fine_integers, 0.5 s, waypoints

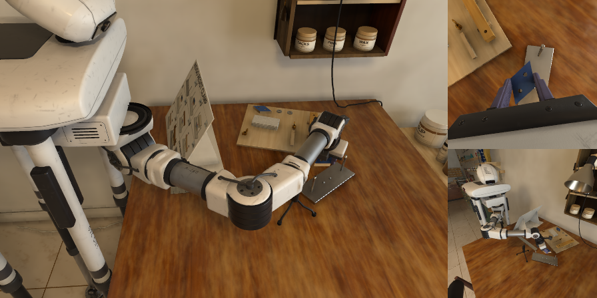R 830 128 899, 25 38 -89, 83 -56 -1, 44. Base. Camera 444 -659 1616, 4 76 -65, 100 -5 0
82975,12755,89911,-25164,-13386,-6067,4441,0,0,0

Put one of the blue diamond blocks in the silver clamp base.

84492,10377,86919,-23888,-15087,-5751,3444,-20,12,0
